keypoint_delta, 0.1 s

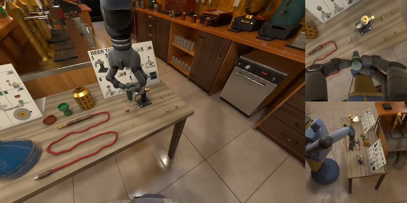R -102 313 392, -4 100 5, 100 4 -8, 21, tips 0 -24 159, 15 20 161, -15 18 160. Head 2 45. Camera 541, 0 71 71, 100 0 0

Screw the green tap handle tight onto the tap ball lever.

R507483529516501487486499510t500508497i500492496m500494497
